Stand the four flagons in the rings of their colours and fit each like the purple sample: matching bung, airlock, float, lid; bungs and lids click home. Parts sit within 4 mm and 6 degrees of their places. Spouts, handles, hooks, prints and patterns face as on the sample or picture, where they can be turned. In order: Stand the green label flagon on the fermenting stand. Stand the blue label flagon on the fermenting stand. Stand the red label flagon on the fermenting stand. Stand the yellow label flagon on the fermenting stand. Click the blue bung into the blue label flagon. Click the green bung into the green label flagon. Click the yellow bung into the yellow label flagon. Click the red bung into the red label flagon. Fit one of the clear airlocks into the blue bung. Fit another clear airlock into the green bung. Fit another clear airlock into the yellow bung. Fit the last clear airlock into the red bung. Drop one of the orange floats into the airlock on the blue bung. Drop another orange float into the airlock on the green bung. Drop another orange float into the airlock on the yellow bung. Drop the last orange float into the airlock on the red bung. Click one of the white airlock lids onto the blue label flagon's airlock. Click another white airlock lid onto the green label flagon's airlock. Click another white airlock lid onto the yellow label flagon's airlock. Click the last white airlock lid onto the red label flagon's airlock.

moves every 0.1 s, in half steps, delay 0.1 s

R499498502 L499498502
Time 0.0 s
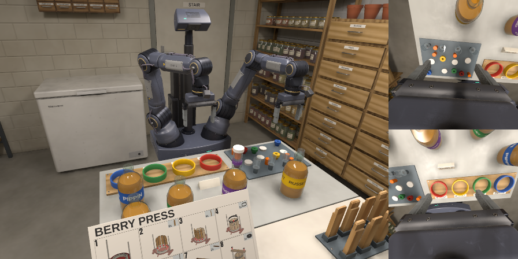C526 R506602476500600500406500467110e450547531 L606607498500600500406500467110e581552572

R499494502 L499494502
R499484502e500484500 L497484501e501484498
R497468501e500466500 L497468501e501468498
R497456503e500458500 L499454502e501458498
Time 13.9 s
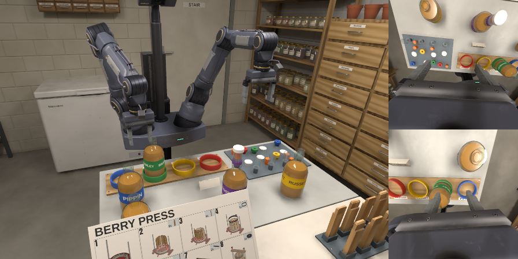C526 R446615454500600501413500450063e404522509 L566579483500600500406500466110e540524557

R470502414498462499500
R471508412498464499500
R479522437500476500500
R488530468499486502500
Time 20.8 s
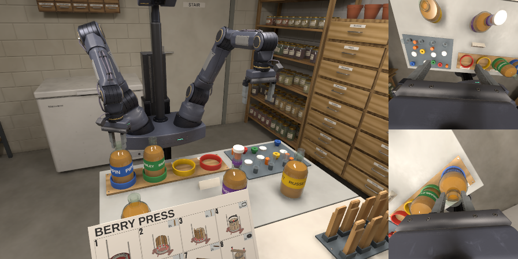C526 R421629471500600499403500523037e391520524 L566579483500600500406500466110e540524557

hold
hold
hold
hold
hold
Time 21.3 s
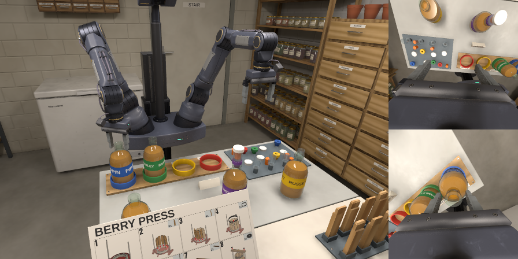C526 R421629471500600500403500523060e391520523 L566579483500600500406500466110e540524557

R499474502
R501448496500498500500
R515442465500490500500
R529452432500480500500
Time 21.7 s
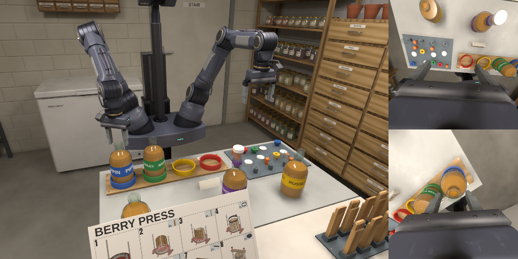C526 R421622470500600500402500522060e389520526 L566579483500600500406500466110e540524557

R538470408500472500500
R542484398499468502503e569508428
R543492396497464501500e569514423
R544492399496464499500
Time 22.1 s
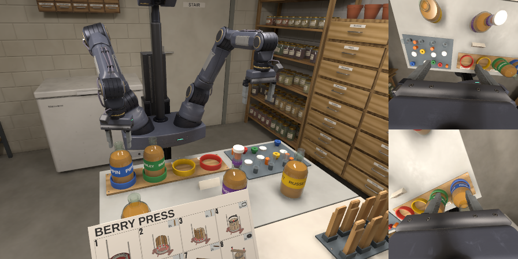C526 R431616446499600499400499497060e402522511 L566579483500600500406500466110e540525557

R542492398498464499500
R543494396498462499500
R542494398496462499500
R542494398496462499500
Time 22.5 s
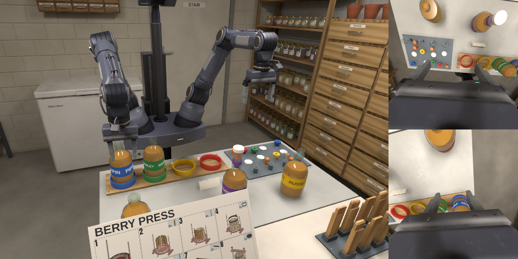C526 R439615427500600499404500473063e411527498 L566579483500600500406500466110e540524557

R543494396498464499500
R543496396498466499500
R539502406496472499500
R536506415496476499500
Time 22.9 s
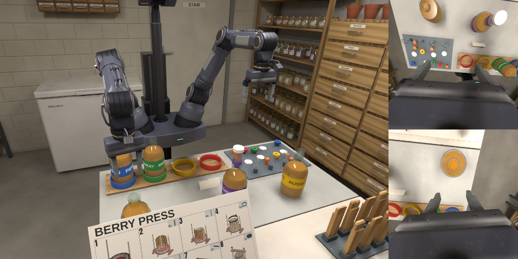C526 R449615405501600499414500449063e420541481 L566579483500600500406500466110e540524557

R526516435496482499500
R515530459498488499500
R506526483498494499500
R501510496
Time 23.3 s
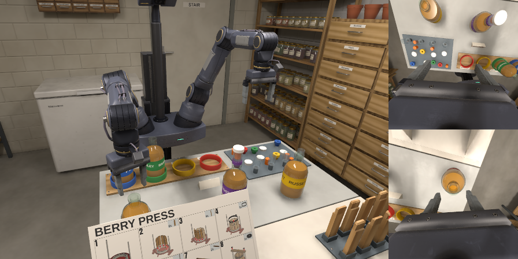C526 R454620392502600498421500439063e428560468 L566579483500600500406500466110e540524558

hold
hold
R499500502
R499514502
R500528500
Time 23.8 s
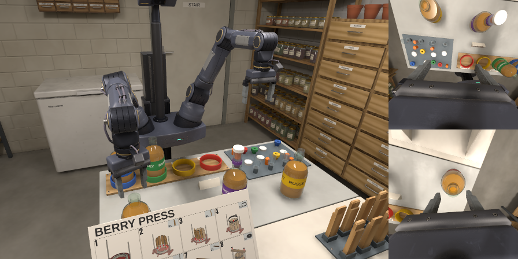C526 R454621392502600497421500439063e428559469 L566579483500600500406500466110e540524558

R500538500
R502540501
R501532503
R499524502
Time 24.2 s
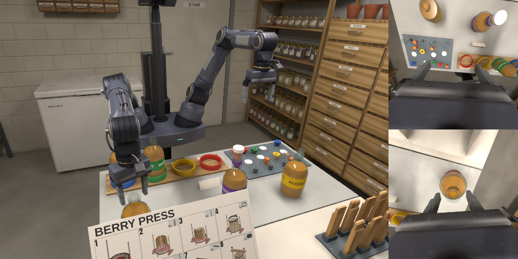C526 R454628392502600497421500439063e428561468 L566579483500600500406500466110e540524558

R499512502
hold
R499498502
R499498502500500500460
R497498501500500500460
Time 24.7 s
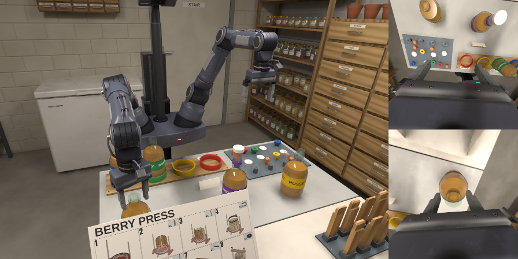C526 R454632392502600497421500439063e428562467 L566579483500600500406500466110e540524558

R497498503500500500460
R499498504
R499498502500500500460
R499498502500500500463
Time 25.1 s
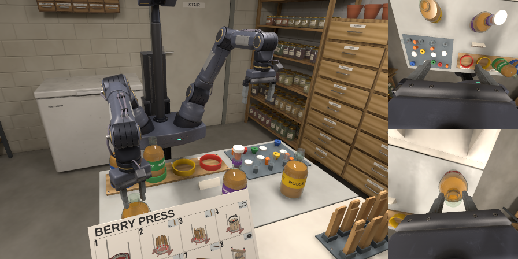C526 R454632392502600497421500439037e428562467 L566579483500600500406500466110e540524558

hold
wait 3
R499484502
R500468504
R506442513
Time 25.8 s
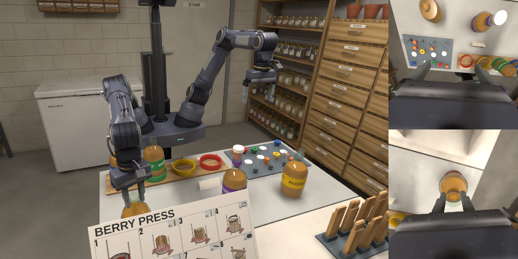C526 R454631392502600498421500439036e428562467 L566579483500600500406500466110e540524558

R514422526
R529418553
R544436576
R554460590499502497500
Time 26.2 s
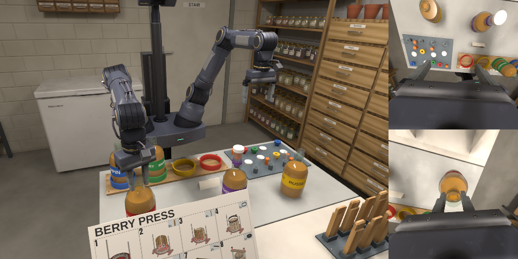C526 R459618400501600497421499439036e428553472 L566579483500600500406500466110e540524558

R553482592501502498500
R553488594
R553490592
R553488592500502500500
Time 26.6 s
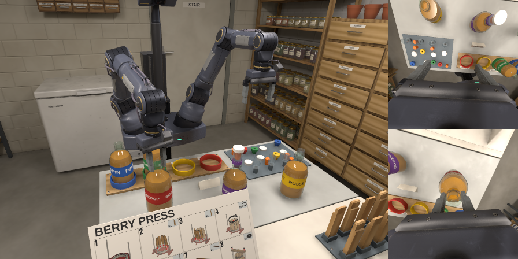C526 R471616419502600497420500439036e428540484 L566579483500600500406500466110e540524558

R554488595
R554488595
R553490594
R553492592502502501500
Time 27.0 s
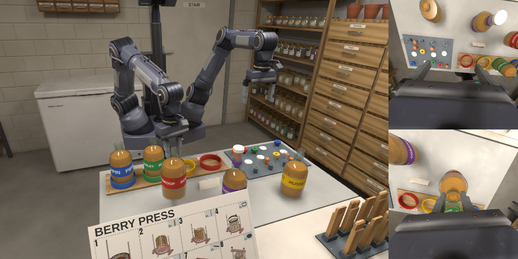C526 R483616439502600497420500440036e430532494 L566579483500600500406500466110e540524558

R554492595
R553492592500502500500
R551490592
R553490594
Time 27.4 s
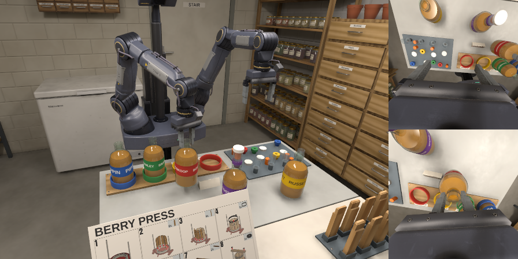C526 R495617458502600497419500442036e434528502 L566579483500600500406500466110e540524558

R554492595
R554494595501502498500
R553492592
R551492592500502500500
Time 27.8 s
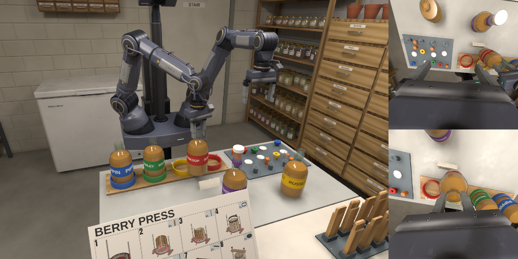C526 R508617481502600497418500443036e441526512 L566579483500600500406500466110e540524557

R553492594
R550492589e540504541
R549492586
R535492566
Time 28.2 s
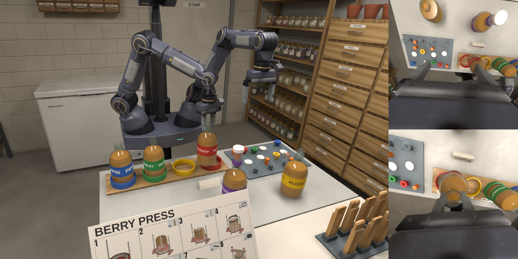C526 R519617498502600497418500443036e447527518 L566579483500600500406500466110e540524557

R524492550
R511490523500502500500
hold
hold
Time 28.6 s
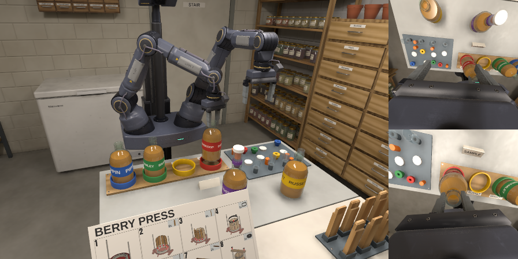C526 R524618507502600498417500444036e452528523 L566579483500600500406500466110e540524557

hold
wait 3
R496490500
hold
hold
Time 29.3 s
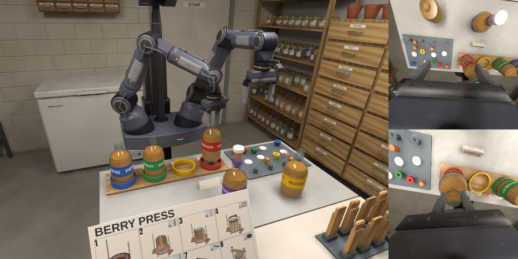C526 R523618506502600497417500444036e452528523 L566579483500600500406500466110e540524557

hold
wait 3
R499508502
R500526500
R498536499
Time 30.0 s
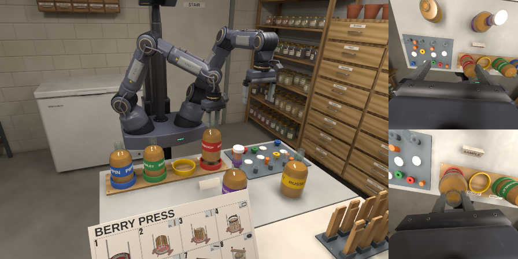C526 R523619506502600497417500444036e452528523 L566579483500600500406500466110e540524557

R498532499
R497522503
R497520503500500500524
R497508501
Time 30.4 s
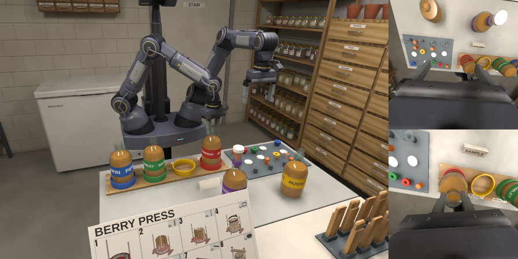C526 R524629506502600497417500444036e456530522 L566579483500600500406500466110e540524557

hold
hold
hold
hold
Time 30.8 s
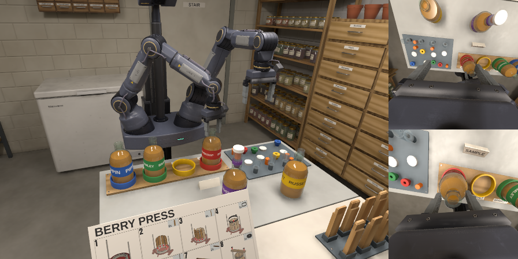C526 R524629506502600497417500444060e456531522 L566579483500600500406500466110e540524557

hold
hold
R497474501 L514510492500498500500
R491450501 L531526480498494499491
R462440492500504500500 L550542467498488499500
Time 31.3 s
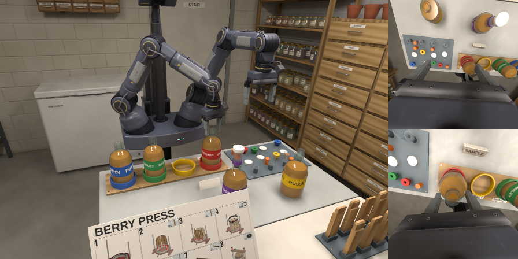C526 R524626506502600497417500444060e455530522 L568581482500600500406500465110e540525556

R429446484500508500500 L561550463496486499477
R406460478500510500500 L569554457497482497500
R396474476500510500500 L572556456497480497478
R393482473499512502500 L572558456496480499500
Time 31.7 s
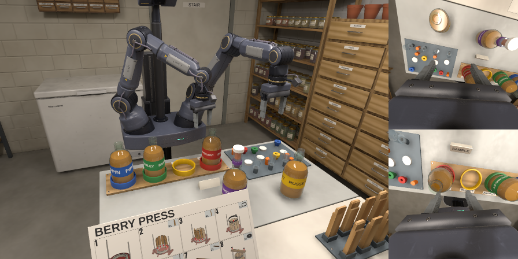C526 R508616502502600497414500448060e442523522 L582592473501600498411500455080e545530546

R391486472501514503500 L572558456494482498491
R390488474501514503500 L572558456495482496500
R392488475500512500500 L569558457495482496500
R391486472500514500500 L564562460497482497500
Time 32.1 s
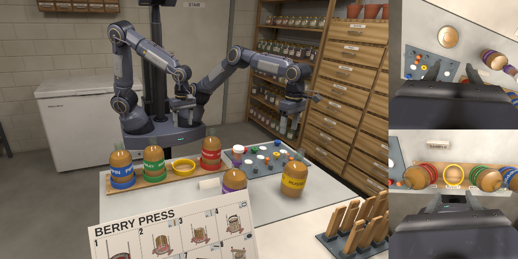C526 R486613496502600497410500457060e422518523 L598605464503600496418500443064e552542533

R391486472501514503500 L555562467497486497500
R391486472501514503500 L536556477497490497500
R393488473499514502500 L514542490
R392488475500516500500 L503522499
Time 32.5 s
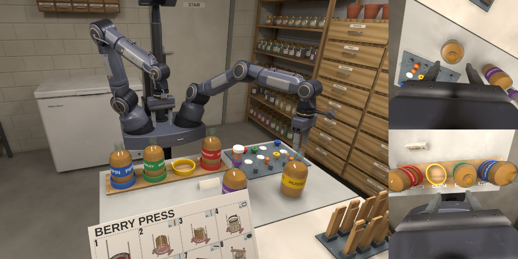C526 R460610489501600498405500468060e398518526 L608619457504600495424500435064e558557523

R390486474502516501500
R391486472501516503500
R393488471499516502500
R393490473499516502500
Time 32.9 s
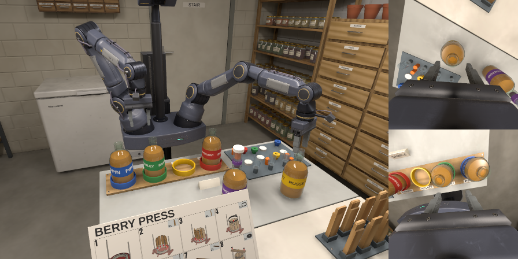C526 R440608484501600499402501478060e385521531 L608620457505600494424500435064e559558523

R395490474501516503500 L497498501
R393492473501516503500
R395492472499514502500e465518530
R393494471500514500500e471516526
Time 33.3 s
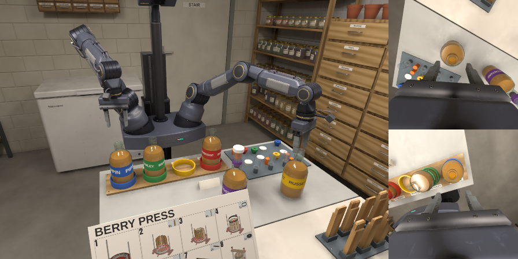C526 R414607478500600499400500491060e372526541 L608620457505600494424500435064e559558523

R393494471500514500500
R391496472499516502500
R391496472499514502500
R391498470499514502500
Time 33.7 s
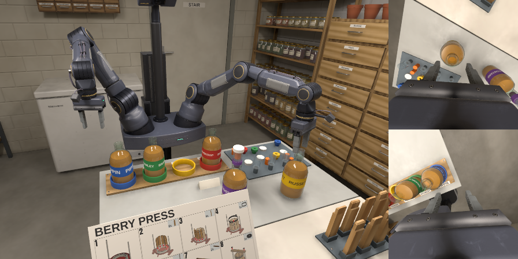C526 R394606472501600499400501500060e369527544 L608620457505600494424500435064e559558523

R393498471499514502500
R392498470499514502500e526486476
R393498473502512501500e539480459
R399500473502510501500
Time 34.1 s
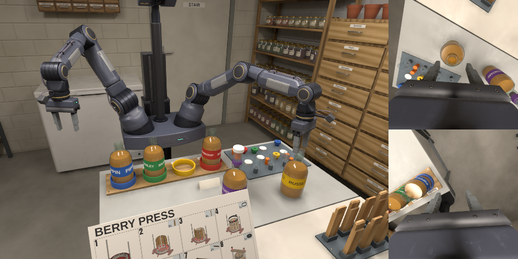C526 R371606466501600500401501510060e373525543 L608620457505600494424500435064e559558523

R403498475499510502500
R420496479499508502500
R442498485499506502500
R469500493
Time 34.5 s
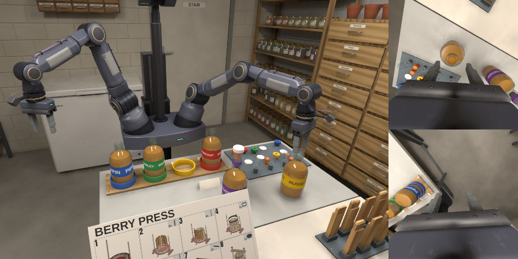C526 R352606461500600501401500517060e390520526 L608620457505600494424500435064e558558523

hold
R499498502
hold
hold
hold
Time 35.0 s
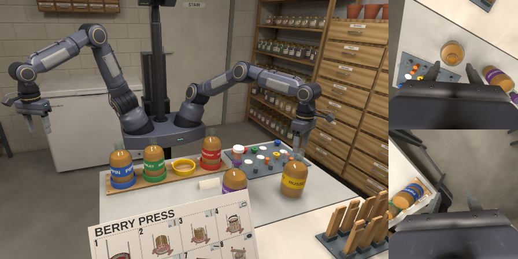C526 R350606461500600500402500518060e393520520 L608620457505600494424500435064e558558523

hold
R503500503
L499496504
hold
hold
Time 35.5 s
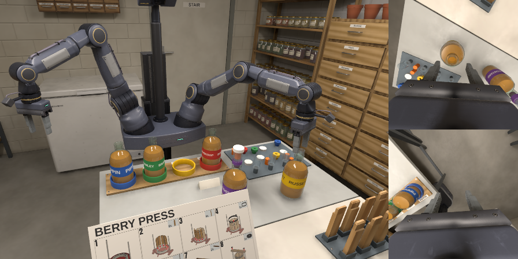C526 R350606461500600500402500518060e393520520 L608620457505600494424500435064e558557523

hold
L503514503500498500500
L506530502
L506542502
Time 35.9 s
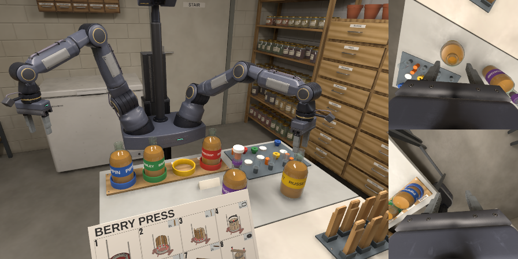C526 R350606461500600500402500518060e393520520 L609622457505600495424500435064e559558523

L502544501
L502534501500500500500
L501526503
hold
